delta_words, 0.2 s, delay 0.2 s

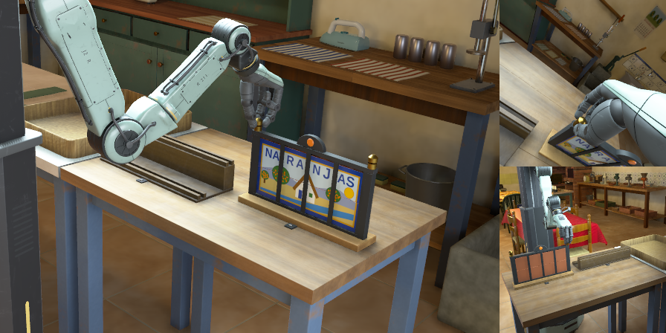R 55 500 1653, 5 100 3, 66 -5 75, 9, tips 20 41 148, 31 69 149, 5 69 149, -14 52 67. Base. Camera 718, 2 35 94, 100 -7 0

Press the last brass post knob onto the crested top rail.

R right 1 up 4 near 1 tipnear 1 tipleft 1 close 9t504536484i496484494m501482492r500500500 B500500500
